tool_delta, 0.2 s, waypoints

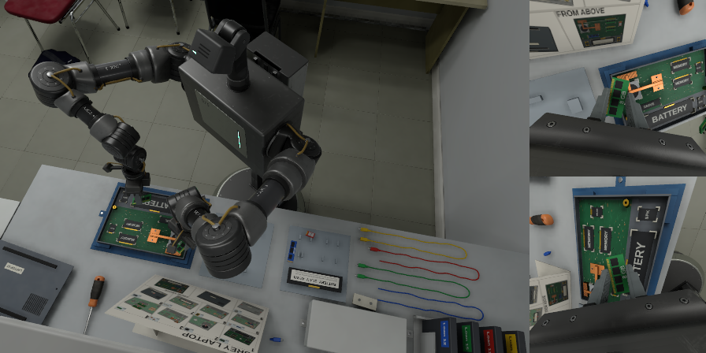R -439 1114 457, -13 95 -29, -13 27 95, 28. L -268 1114 293, -29 95 -14, -76 -14 63, 28. Base. Camera 1239, 0 90 44, 100 0 0

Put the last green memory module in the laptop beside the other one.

R499499500500500500472 L501499499500500500472 B500500477
